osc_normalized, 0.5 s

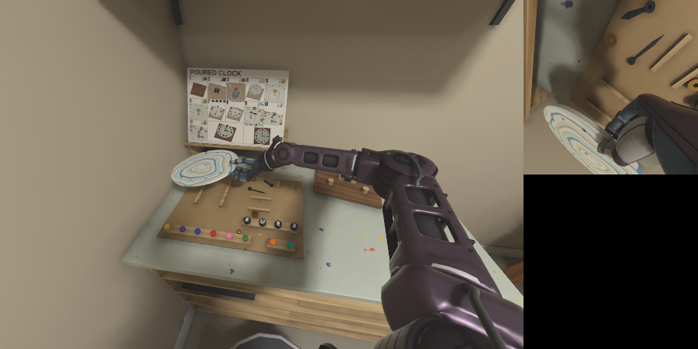R 612 -76 160, 53 85 6, 4 5 -100, 0, tips 13 31 104, 16 44 104, 2 43 104, -10 42 101, -22 44 91. Base. Head -18 41. Camera 132 -27 530, 72 -23 -66, -30 -95 0

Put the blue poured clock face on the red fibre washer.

[-0.274, -0.615, 0.248, 0.000, 0.000, 0.000, 1.00, 0.000, 0.000, 0.000, 0.000, 0.000, 0.000, 0.000, 0.000, 0.000, -0.002, -0.006, 0.002, 0.000, 0.000, 0.000, 0.000, 0.000, 0.000, 0.000, 0.000]
